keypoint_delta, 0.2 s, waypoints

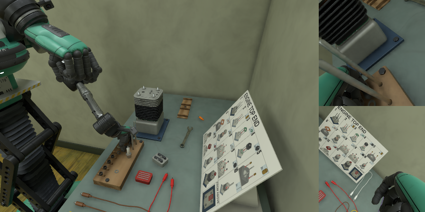R -187 164 390, -1 100 -1, 99 1 -10, 10, tips 18 29 106, 18 65 108, 7 43 74, -10 40 66, -21 39 60. L -147 563 621, 1 100 -1, -32 0 -95, 9, tips 17 -30 106, 18 -64 107, 6 -44 74, -10 -40 66, -21 -39 60. Base. Camera 582, -1 49 87, 100 1 0

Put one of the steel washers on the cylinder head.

R500500500505500500496500501t500500500i500500500m500500500r500500500l500501500 L500500502497501496500501504t500500500i499499501m500500500r500500500l500500500 B500500500
